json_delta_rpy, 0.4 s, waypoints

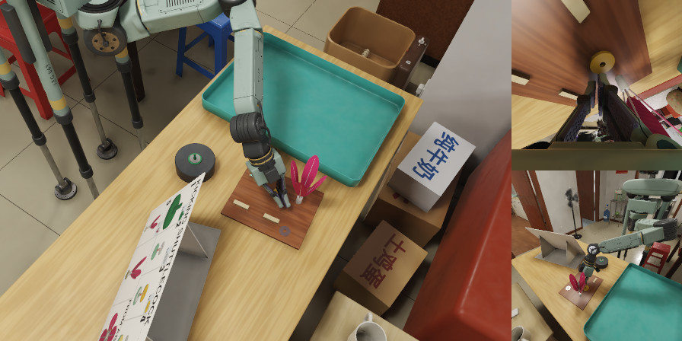R 844 -59 33, 53 -4 -85, 48 84 26, 3. Base. Camera 1041 -661 1115, -24 50 -84, 84 53 8

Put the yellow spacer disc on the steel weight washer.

{"arm": {"position": {"x": -10.3, "y": 8.3, "z": -0.5}, "rotation": {"roll": 0.0, "pitch": 0.2, "yaw": 0.1}, "grip": 0.05}}
